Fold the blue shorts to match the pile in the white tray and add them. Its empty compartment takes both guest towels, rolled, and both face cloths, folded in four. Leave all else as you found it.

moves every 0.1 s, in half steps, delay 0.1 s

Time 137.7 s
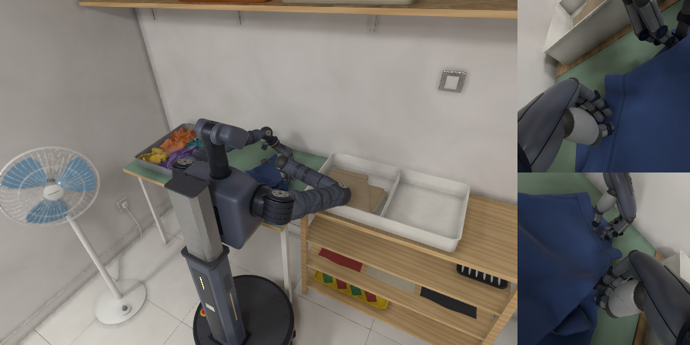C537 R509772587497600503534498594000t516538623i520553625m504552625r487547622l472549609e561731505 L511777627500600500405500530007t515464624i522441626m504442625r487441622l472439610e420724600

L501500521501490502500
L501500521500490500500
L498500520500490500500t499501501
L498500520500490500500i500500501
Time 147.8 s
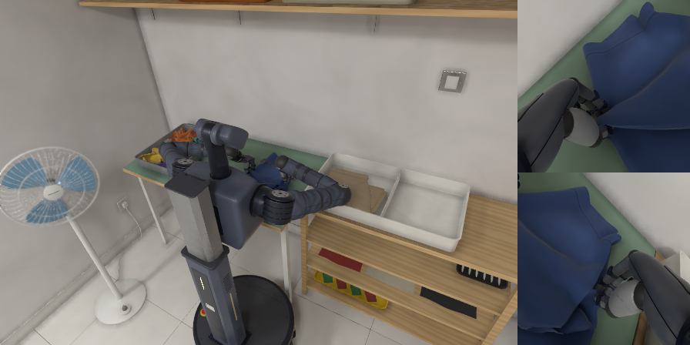C537 R509772587497600503533498594000t516538623i520553625m504552625r487547622l472549609e561731505 L461777617504600499441501420009t516465623i521441625m504440625r487444622l472443609e364716595

Li500502500
Lt499496499i500503499m500502499
Lt500490498i500506498m500503499
Lt501486496i500508497m500505498
Lr500501500
Lt500488495i500509497r500502500l500501500
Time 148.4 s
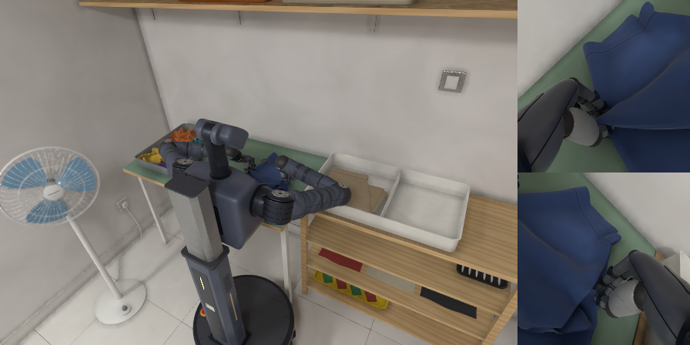C537 R509772587497600503533498594000t516538623i520553625m504552625r487547622l472549609e561731505 L461777617504600499441501420005t517463623i521442625m504442625r487446622l472445609e364716595

Lt500488496
hold
hold
Li499509497m500505498
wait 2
R500496500 L500492500
R499492498500502500500 L500484500
R499486498 L500474500
R499480498500504500500 L501466502
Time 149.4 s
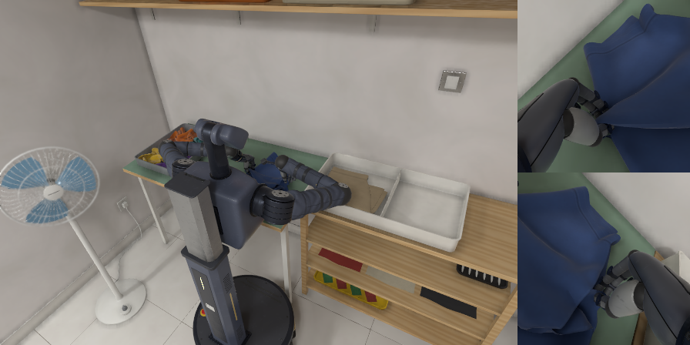C537 R509771587497600503534498594000t516538623i520553625m504552625r487547622l472549609e561730506 L461775617503600498441501420005t517463623i521442625m504443625r487447622l472446609e364715595

R500478500e501482509 L501462502
R500478500498504501500 L501462502
R499476498 L501462502
R499472498500500500500 L500464500r501501499
